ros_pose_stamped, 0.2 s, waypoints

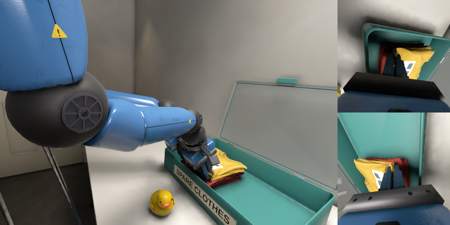R 530 -62 853, 46 0 -89, -89 0 -46, 9. L 528 66 852, 46 0 -89, 89 0 46, 8. Base. Camera 156 -409 1169, 50 84 -22, 87 -50 6
right_pose: {position: {x: 0.5296, y: -0.0621, z: 0.8527}, orientation: {x: -0.687, y: 0.687, z: -0.166, w: 0.169}}
right_gripper: {position: 0.0085}
left_pose: {position: {x: 0.5284, y: 0.0661, z: 0.8525}, orientation: {x: 0.686, y: 0.688, z: 0.166, w: 0.166}}
left_gripper: {position: 0.0078}
base: {forward: 0.0000, left: 0.0000, turn_left: 0.000}

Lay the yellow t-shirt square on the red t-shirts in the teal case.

right_pose: {position: {x: 0.5296, y: -0.0621, z: 0.8522}, orientation: {x: -0.692, y: 0.684, z: -0.163, w: 0.162}}
right_gripper: {position: 0.0068}
left_pose: {position: {x: 0.5276, y: 0.0662, z: 0.8517}, orientation: {x: 0.685, y: 0.691, z: 0.164, w: 0.164}}
left_gripper: {position: 0.0054}
base: {forward: -0.0001, left: -0.0001, turn_left: 0.000}
